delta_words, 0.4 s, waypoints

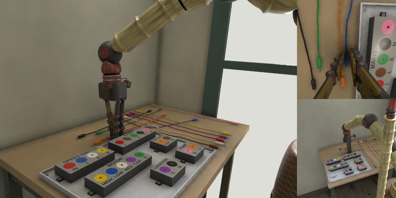R -103 292 733, 9 99 -6, 84 -11 -53, 18. Camera 316, 1 22 98, 100 -6 0

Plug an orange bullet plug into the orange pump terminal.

R down 2 tipaway 0 close 2
